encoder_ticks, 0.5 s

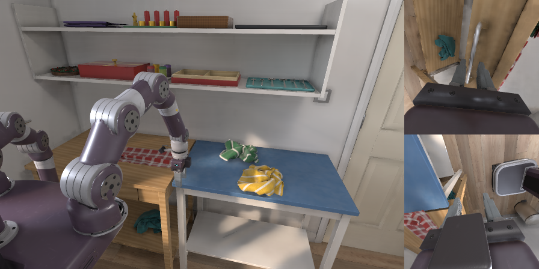R joints 10 40 22 89 0 28 80, 477 -258 936, 1 0 -100, -100 0 -1, 52. L joints 23 78 44 61 -23 -58 -91, 514 301 734, 82 -1 -58, 58 0 82, 27. Torso joints 793. Base. Camera -295 -534 1537, 88 21 -42, 23 -97 1
2156,2503,2298,3066,2052,2366,2959,52,2308,2935,2543,2747,1791,1392,1015,27,793,0,0,2048

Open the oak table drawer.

2156,2502,2298,3067,2052,2365,2959,52,2284,3020,2480,2659,1798,1455,1045,27,793,0,0,2048
